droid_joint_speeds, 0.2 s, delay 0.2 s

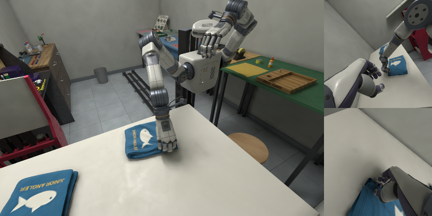R joints -9 139 -29 93 -30 31 172, 463 -586 820, -13 5 -99, 94 -30 -14, 3, tips 16 40 122, 21 58 125, 4 58 125, -13 55 122, -27 57 109. L joints 148 -14 -100 53 -19 55 165, 370 -306 1143, 5 -25 -97, -13 96 -25, 22, tips 15 -28 124, 21 -66 125, 4 -65 125, -13 -67 121, -28 -68 109. Torso joints 430. Base. Camera 853 -847 1362, -70 42 -58, 54 84 -5

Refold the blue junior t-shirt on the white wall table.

[0.02, 0.02, 0.01, -0.03, 0.02, 0.06, -0.01, 1.00, 0.000, -0.013, 0.006, -0.004, 0.012, 0.000, 0.000, 0.011, 0.002, 0.000, 0.016, 0.000, -0.006, 0.015, 0.000, 0.00, 0.00, 0.00, 0.00, 0.00, 0.00, 0.00, 0.76, 0.000, 0.000, 0.000, 0.000, 0.000, 0.000, 0.000, 0.000, 0.000, 0.000, 0.000, 0.000, 0.000, 0.000, 0.000, 0.000, 0.000, 0.000, 0.00]
